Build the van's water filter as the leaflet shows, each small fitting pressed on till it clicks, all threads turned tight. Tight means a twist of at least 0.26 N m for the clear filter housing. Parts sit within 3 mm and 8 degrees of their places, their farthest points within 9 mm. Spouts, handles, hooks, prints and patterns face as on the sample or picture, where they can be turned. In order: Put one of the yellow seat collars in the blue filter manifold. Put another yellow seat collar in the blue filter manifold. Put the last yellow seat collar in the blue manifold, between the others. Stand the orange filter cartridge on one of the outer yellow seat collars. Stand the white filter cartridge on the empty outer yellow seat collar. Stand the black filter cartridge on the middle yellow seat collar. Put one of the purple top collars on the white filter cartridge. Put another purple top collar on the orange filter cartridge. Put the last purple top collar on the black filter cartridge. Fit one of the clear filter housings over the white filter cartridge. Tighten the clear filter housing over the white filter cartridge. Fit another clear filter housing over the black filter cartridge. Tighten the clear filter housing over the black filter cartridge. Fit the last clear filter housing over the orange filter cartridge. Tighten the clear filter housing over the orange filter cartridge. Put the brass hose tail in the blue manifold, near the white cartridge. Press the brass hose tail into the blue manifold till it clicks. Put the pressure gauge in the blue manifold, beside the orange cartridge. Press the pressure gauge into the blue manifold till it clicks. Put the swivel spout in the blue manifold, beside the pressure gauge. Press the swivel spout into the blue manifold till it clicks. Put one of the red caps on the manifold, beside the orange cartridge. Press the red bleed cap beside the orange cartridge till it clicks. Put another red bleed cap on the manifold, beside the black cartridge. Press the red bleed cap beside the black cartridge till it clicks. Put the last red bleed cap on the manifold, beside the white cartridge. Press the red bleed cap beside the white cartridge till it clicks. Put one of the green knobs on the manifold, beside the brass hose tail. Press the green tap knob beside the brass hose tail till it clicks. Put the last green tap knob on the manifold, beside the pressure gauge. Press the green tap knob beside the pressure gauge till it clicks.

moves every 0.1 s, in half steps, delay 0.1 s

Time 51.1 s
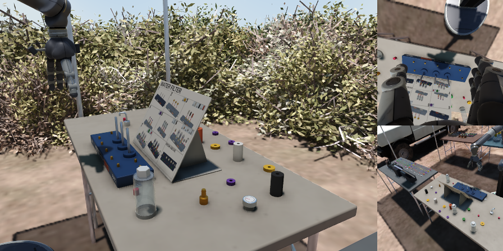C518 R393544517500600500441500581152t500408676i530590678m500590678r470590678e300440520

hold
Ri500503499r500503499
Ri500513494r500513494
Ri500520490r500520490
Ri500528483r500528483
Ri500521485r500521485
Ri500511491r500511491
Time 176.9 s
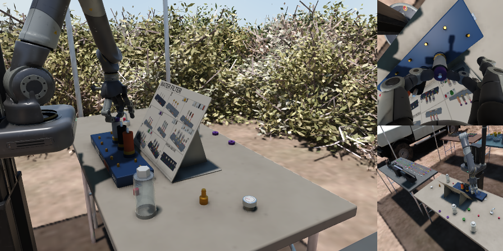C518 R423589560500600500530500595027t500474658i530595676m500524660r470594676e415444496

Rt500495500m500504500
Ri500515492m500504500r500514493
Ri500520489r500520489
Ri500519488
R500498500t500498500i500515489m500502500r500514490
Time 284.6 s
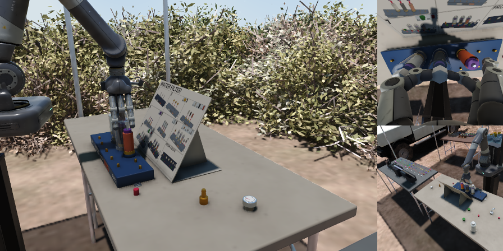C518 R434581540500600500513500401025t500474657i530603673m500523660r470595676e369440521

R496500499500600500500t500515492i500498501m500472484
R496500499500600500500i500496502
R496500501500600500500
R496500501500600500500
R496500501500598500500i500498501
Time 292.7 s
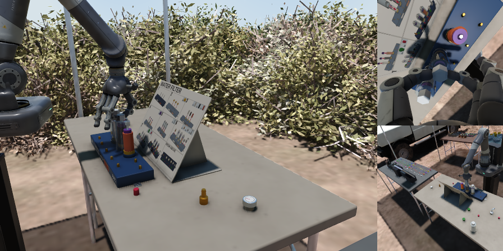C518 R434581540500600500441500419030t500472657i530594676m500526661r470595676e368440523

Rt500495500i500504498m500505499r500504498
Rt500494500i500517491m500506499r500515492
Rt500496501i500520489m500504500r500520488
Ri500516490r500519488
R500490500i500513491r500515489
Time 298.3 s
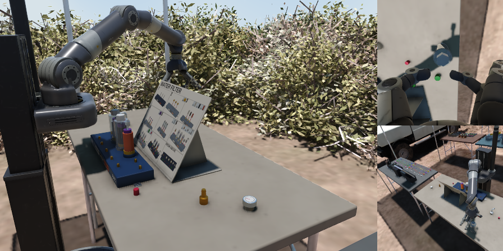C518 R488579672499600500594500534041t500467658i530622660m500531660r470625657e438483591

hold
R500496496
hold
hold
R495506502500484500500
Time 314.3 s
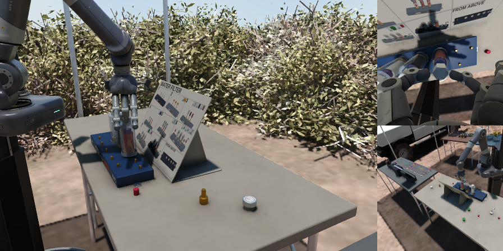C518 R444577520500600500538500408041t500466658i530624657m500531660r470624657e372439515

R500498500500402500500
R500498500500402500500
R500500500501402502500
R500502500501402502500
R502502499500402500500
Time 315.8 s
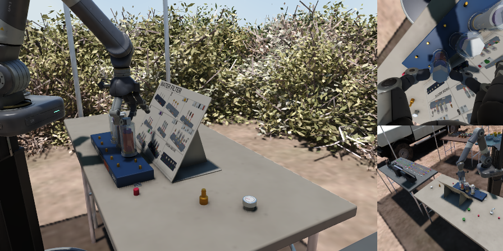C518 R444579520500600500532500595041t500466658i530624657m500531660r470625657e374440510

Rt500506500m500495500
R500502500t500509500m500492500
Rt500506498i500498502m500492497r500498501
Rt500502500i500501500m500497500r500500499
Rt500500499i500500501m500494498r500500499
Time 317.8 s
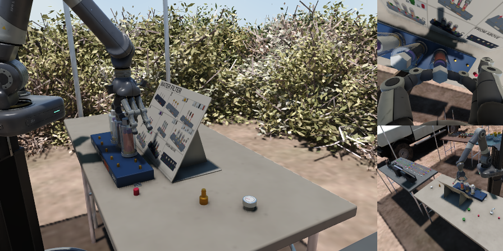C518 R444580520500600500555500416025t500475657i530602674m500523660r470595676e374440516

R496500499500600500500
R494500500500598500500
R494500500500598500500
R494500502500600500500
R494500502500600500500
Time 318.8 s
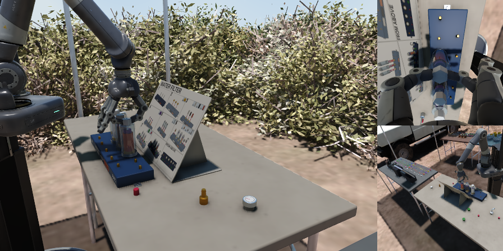C518 R444580520500600500404500473025t500474657i530602674m500523660r470595676e374441523

hold
hold
Rt500515492i500506497m500472484
Rt500508497i500503498m500486494
R497498503t500499500i500499500m500499500
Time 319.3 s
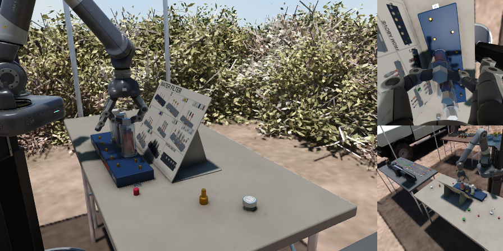C518 R444580520500600500402500481025t500474657i530605672m500523660r470595676e374441523

Rt500498500i500496503m500501500
R499498502t500498500i500499501m500502500
Rt500497500m500503500
R499498502500492500500t500494500i500507495m500507500r500510495
R498496501500456500500t500494500i500514490r500519489
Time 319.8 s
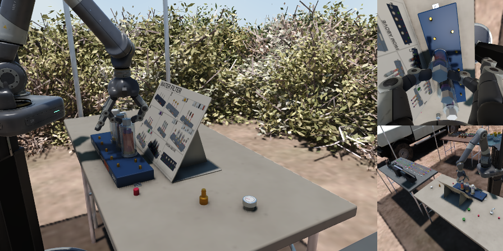C518 R444579520500600500402500479034t500470657i530604673m500527660r470597675e374441523

R499494498500416500500t500497500i500511492r500518490
R499492498500400500500i500517487m500501500r500514491
R500494500500400500500r500510493
R500494500502402499500i500509493r500510493
R500496500502402499500i500505496
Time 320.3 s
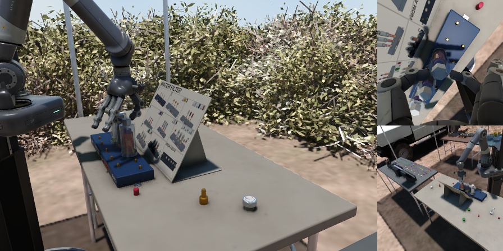C518 R444578520500600500455500411041t500466657i530619662m500531660r470620661e373440519

R500496500500402500500i500505496
R500498500500402500500i500504496r500502498
R500498500500402500500
R500498500500402500500
R500498500500402500500
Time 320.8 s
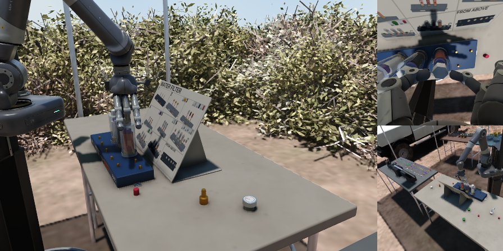C518 R444577520500600500547500412041t500466657i530624657m500531660r470624657e372439516

R500500500500402500500
R500500500500402500500
R500500500500402500500
R500500500500402500500
R500502500501402502500
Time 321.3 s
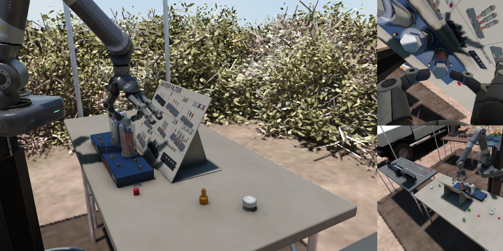C518 R444577520500600500599500487041t500466657i530624657m500531660r470625657e372439514

R500504500501402502500
R500504500500402500500
R498504499500402500500
R498504499500402500500e504500499
R500508500500402500500
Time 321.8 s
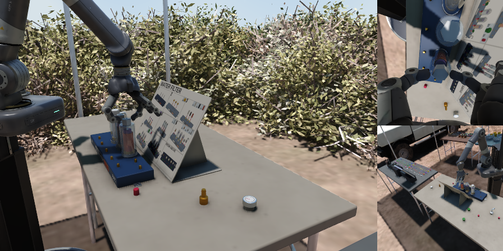C518 R443578520500600500568500573041t500466657i530624657m500531660r470625657e374439512

R501510502500412500500
R502506499500448500500
hold
hold
Rt500502501m500499500
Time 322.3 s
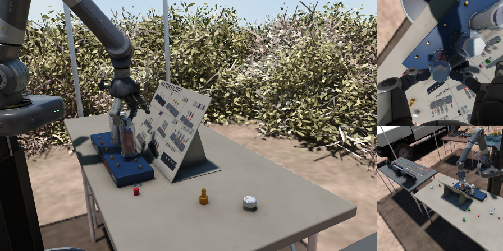C518 R444579520500600500532500595041t500466657i530624657m500531660r470625657e375440511

R500502500500500500500t500510501m500490500
Rt500503500m500496499r500500501
Rt500508497i500495504m500488495r500495504
Rt500502500i500501500m500499500r500500501
R499500498t500499500i500501499m500498500
R499500498500508500500t500506497i500497502m500487495r500498502
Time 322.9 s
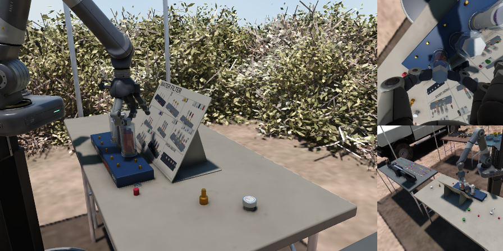C518 R444580520500600500532500595029t500473658i530623658m500525660r470623658e375440511

R500500500500542500500t500513493i500493506m500476487r500492506
R500500500500580500500t500516491i500492506m500472483
R499500498500598500500t500515492i500492506m500474484r500492506
R497500497500600500500t500517492i500492506m500471484r500492505
R497498497500598500500i500492505r500492505
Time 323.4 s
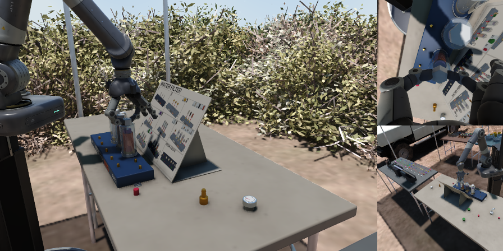C518 R444580521500600500580500560025t500474657i530614665m500523659r470614665e375440513

R497498497500598500500i500492505r500492505
R497500497500600500500i500492505m500471483r500492505
R497500497500600500500i500492505r500493504
R497500497500600500500i500492504r500492504
R497500497501600502500i500492504r500493504
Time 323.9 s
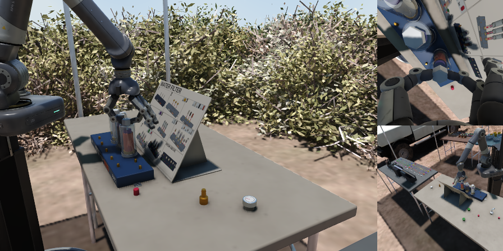C518 R444580521500600500595499469025t500474657i530602673m500523660r470602672e375440516

R495500497501600502500
R496500499500598500500i500496502r500496502
R496500499500598500500
R496500499500600500500
R496500499500600500500
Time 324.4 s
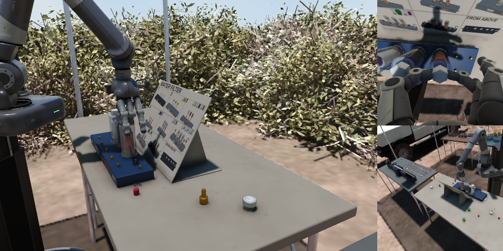C518 R444580520500600500530500405025t500474657i530595676m500523659r470595676e375440519

R496500501500600500500
R496500501500598500500e494502518
R496500501500598500500
R496500501500600500500
R496500501500600500500
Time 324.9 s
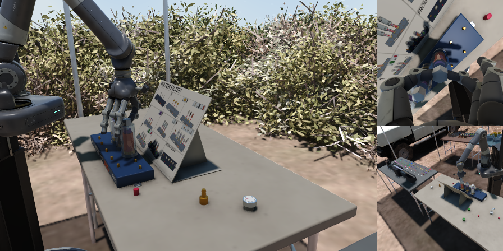C518 R444580520500600500440500420025t500474657i530595676m500523659r470595676e375441523

R497500503500600500500
R497500503500592500500
R497500503500556500500
hold
R499500502500502500500
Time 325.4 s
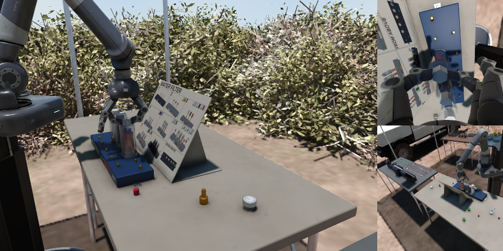C518 R444580520500600500402500480025t500474657i530595676m500523660r470595676e374441526

hold
Rt500512494m500477488
R499498502t500504498m500491497
Rt500499500m500500501
R499498502t500498500m500502500
Rt500497500m500503500
Rt500496500m500504499
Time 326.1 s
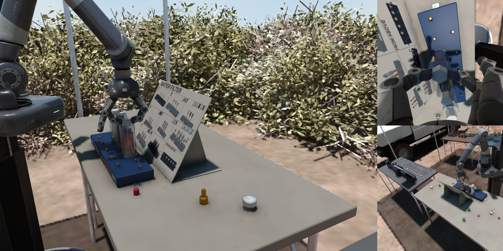C518 R444580520500600500402500480030t500472658i530595676m500525660r470595676e374441526

R498498501500494500500t500494500i500514492m500507499r500514493
R499494498500456500500t500496500i500517491m500505500r500517491
R499492498500416500500i500517490r500517490
R499494498499400498500i500514490r500516489
R500494500500398500500i500513490r500513490
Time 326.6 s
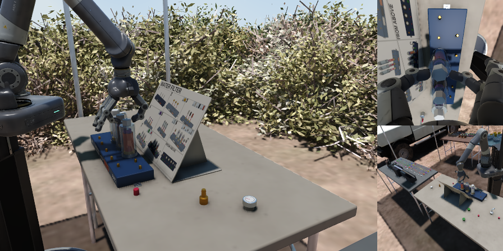C518 R444579520500600500419500441041t500467657i530612667m500531660r470612666e373440522

R500494500500398500500t500500501r500509493
R502496499502400499500i500506495
R500496500500402500500r500502498
R500496500500402500500
R500498500500402500500r500501499
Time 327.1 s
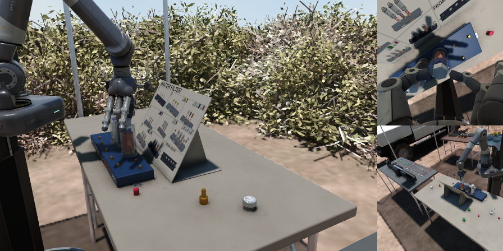C518 R444578520500600500503500400041t500466658i530624657m500531660r470623658e372440519

R500500500500402500500r500504497
R498500501501402502500
R498500501501402502500r500502498
R500500500500402500500
R500500500500402500500
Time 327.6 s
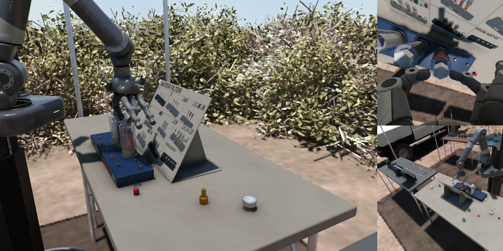C518 R444578520500600500583500445041t500466658i530624657m500531660r470625656e373440516

R500500500500402500500
R500502500502402499500
R500502500500402500500
R499504498500402500500
R500504500501402502500
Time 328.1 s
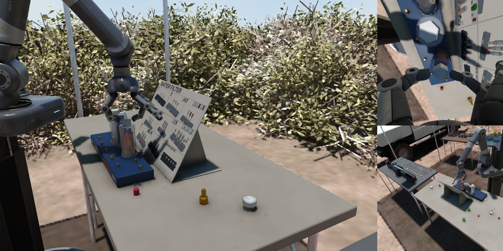C518 R444578520500600500593500536041t500466658i530624657m500531660r470625656e373440513

R500506500500402500500
R500508500500402500500
R499508498500416500500
R502506499500454500500
R500502500500486500500
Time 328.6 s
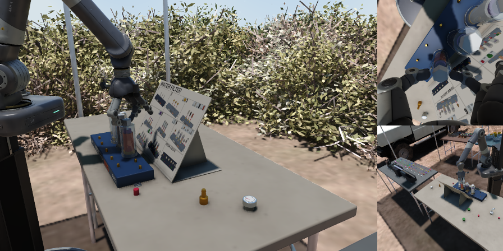C518 R444580520500600500534500594041t500466658i530624657m500531660r470625656e375440511

hold
hold
hold
Rt500503500m500498500
R500502500t500511500m500490500
Rt500503499i500500501m500496499r500499501
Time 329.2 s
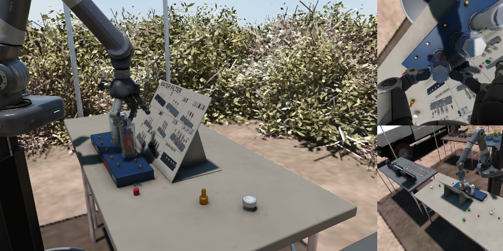C518 R444580520500600500532500595039t500468658i530624657m500530660r470625656e375440511

Rt500508497i500496503m500488495r500494505
Rt500500499i500500501m500495498r500499501
R500500500500506500500t500507497i500495504m500485494r500495504
R499500498500542500500t500513493i500494505m500476487r500492506
R499500498500580500500t500516492i500492506m500473485r500492506e500500515
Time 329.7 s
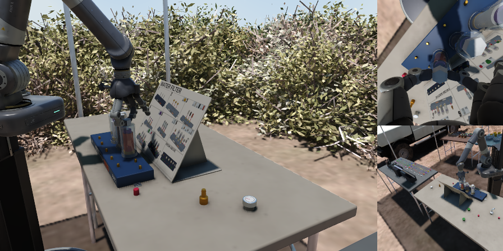C518 R444580521500600500538500593026t500473657i530621660m500523659r470621660e375440512

R499498498500598500500t500517492i500492506m500472485r500492506
R499498496500600500500i500492505r500492505
R499500496500600500500i500492505r500492505
R499500496500600500500i500492505m500471484r500492505
R497500497500600500500i500492505r500492505
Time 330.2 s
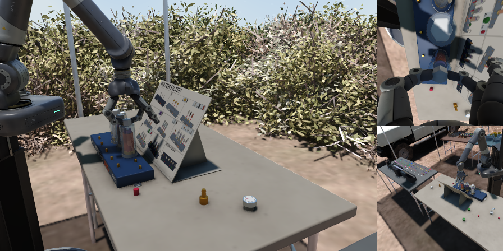C518 R444580521500600500597500526025t500474657i530609668m500523659r470608669e375440515

R497500497500600500500i500492505r500492505
R497500497501600502500i500492504r500491504
R497500497501600502500i500492504m500471483r500494503
R495500497500600500500r500495502
R496500499500598500500
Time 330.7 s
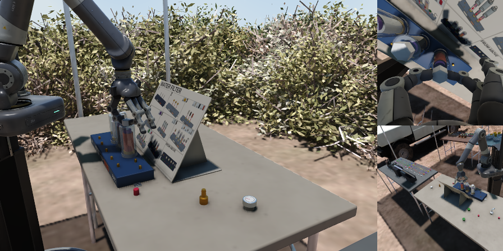C518 R444581521500600500577500436025t500474657i530597675m500523659r470596675e375440518

R496500499501598502500
R496500499501600502500
R494500500500600500500
R494500500500600500500e495500520
R494500502500600500500
